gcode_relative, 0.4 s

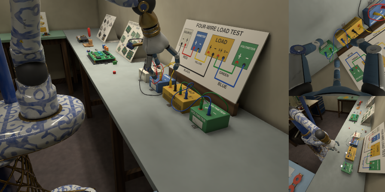R 508 -174 227, 38 17 -91, 83 36 42, 79, tips 0 -48 146, 41 24 146, -41 24 146. Base. Camera 137 -855 474, 36 83 -43, 92 -40 0

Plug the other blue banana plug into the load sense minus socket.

M2
